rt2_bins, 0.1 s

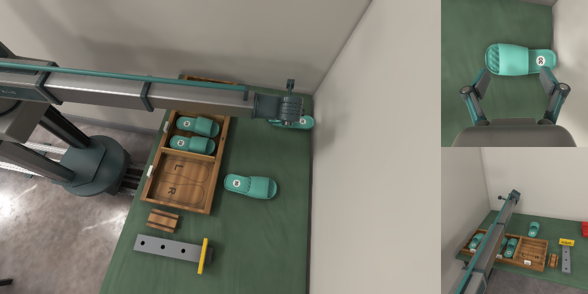R 1116 173 98, 16 53 -83, 98 3 20, 85. Base. Camera 952 -341 810, -8 41 -91, 98 19 0

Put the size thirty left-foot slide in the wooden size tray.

0 129 133 121 128 128 128 29 128 128 128
